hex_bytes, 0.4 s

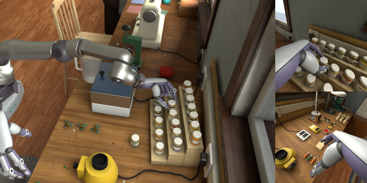R -277 686 478, 35 92 19, 15 15 -98, 106, tips 16 -12 136, 28 115 137, 6 116 138, -18 116 134. L 191 791 827, 57 68 -46, -71 12 -70, 7, tips 17 -29 137, 24 -73 138, 6 -32 79, -11 -28 71. Camera 907, 5 66 75, 100 -7 0

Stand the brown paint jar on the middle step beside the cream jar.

8008008008008008000008008008008008008008008008008008008007C17FC85C7FC80B80AFFF7EC82E80C80E7D280F8007FC80D800800800
